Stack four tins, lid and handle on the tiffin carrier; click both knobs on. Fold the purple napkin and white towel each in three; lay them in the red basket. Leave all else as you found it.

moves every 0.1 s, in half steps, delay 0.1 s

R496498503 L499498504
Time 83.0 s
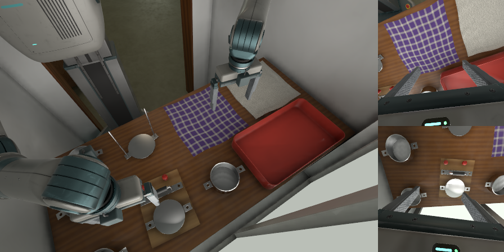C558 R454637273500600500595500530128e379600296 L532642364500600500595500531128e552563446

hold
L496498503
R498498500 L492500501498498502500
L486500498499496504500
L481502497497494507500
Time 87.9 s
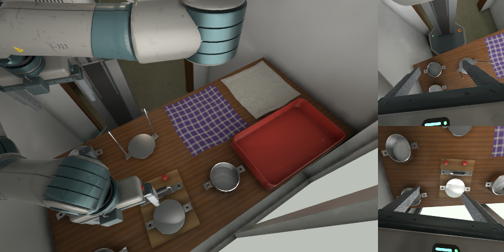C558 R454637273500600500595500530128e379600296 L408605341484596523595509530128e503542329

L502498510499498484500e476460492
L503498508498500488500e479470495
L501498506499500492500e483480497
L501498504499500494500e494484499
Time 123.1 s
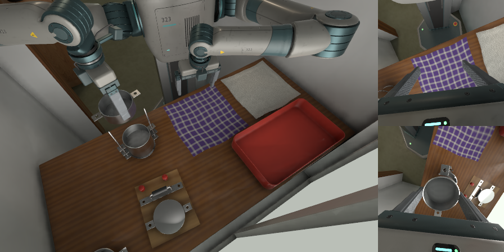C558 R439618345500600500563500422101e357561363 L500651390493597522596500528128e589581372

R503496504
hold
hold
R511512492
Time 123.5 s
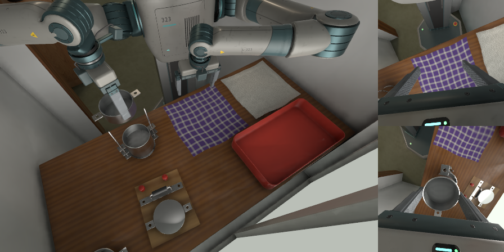C558 R439618346500600500564500423101e357561363 L501651390493597522596500528128e589580372

R521530480
R528544471
R530550469
R521548478e519512477
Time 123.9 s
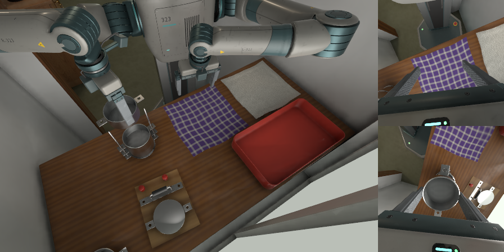C558 R442624342500600500564501423101e360562359 L501651390493597522596500528128e589580372

R513544490e510512484
R506540497
R502540502
R502550502
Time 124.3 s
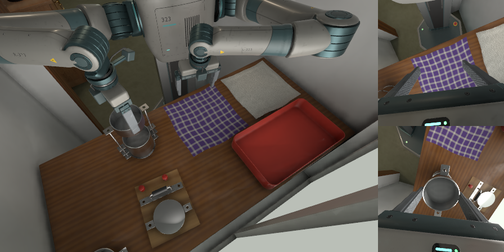C558 R444631340500600500564500423101e361564357 L501650390493597522596500528128e589580372

R500562502
R500574502
R500576502
R503568504
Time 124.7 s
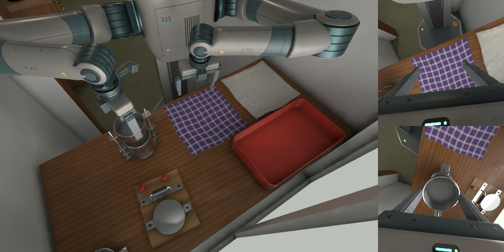C558 R444643340500600500564500423101e361570355 L501651390493597522596500528128e589580372

R503554504498500500515
R503532504
hold
hold
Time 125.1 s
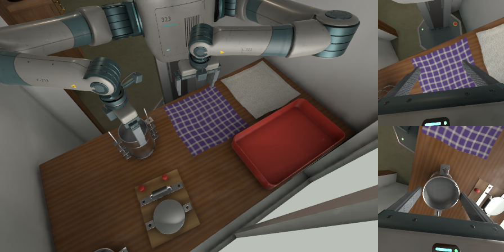C558 R444650340500600499564500423116e361573353 L501651390493597522596500528128e589580372

hold
hold
R500470502e501482506
R500438502e500468512
R500398502500500500500e499452520
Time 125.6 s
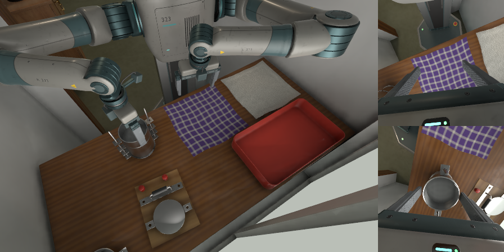C558 R444647340500600499564500423116e361571354 L501651390493597522596500528128e589580372

R502378498
R497380470500502502500
R492400434499502504503
R486436399
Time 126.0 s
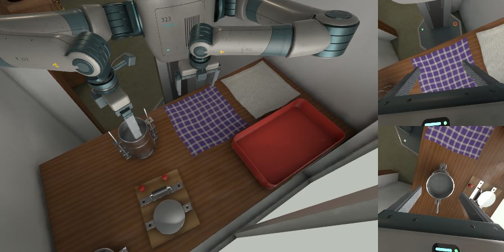C558 R443629336499600499563500423119e361564357 L501650390493597522596500528128e589580372

R482468373497504505500e529494479
R478490362495504507500e534500472
R477502356493504507500e541506465
R477514356493504507500e546510460
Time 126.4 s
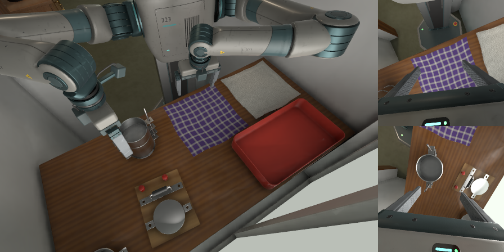C558 R440625315497600498562501421119e366563353 L501651390494597522596500528128e589580372

R477524356493504507500e550514458
R478538358493504507500e552522455
R478550360493504507500e556526455
R481560365493504505500e559532452
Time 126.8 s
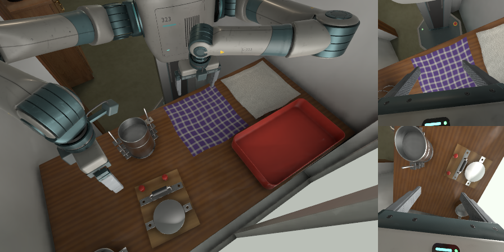C558 R436630292494600497560501420119e374566347 L501651390494597522596500528128e589580372

R481568369493504505500e561536452
R480572372493504505500e567542449
R480574372493502507500e577546447
R480574372493504507500e585550448
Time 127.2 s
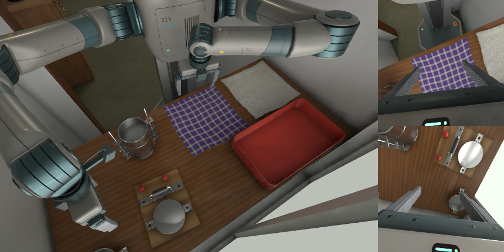C558 R433641271491599495558501419119e384572339 L501650390494597522596500528128e589580372

R482574371493502507500
R482572373493504505500
R481568379493502505500
R483560395493502505500
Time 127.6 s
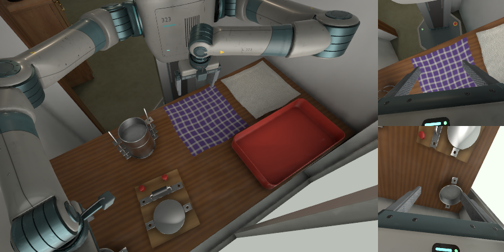C558 R430652251488599494557501418119e399581331 L501651390494597522596500528128e589580372

R486550413493502505500
R491534443
R495518470
hold
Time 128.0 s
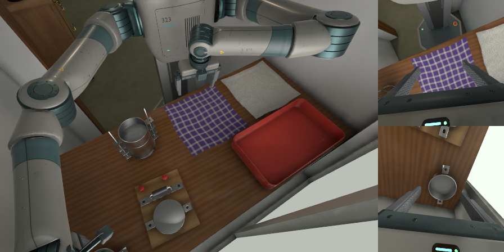C558 R428659239487599492556501417119e413589327 L501651390493597522596500528128e589580372

R500500500
hold
hold
R503518504
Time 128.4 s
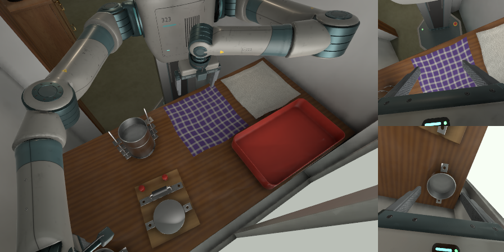C558 R428659238486599491556500417119e413589327 L500650390493597522596500528128e589580372

R503538506498500502500
R501560506
R501566504
R501558504
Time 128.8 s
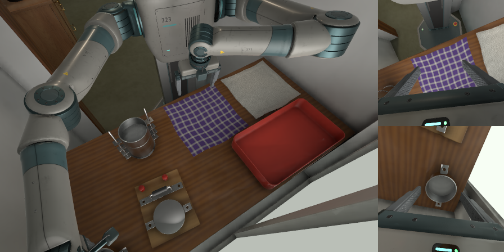C558 R428667238485598490556500417119e413593327 L501650390493597522596500528128e589580372

R501546504
R503526504e516516498
hold
hold
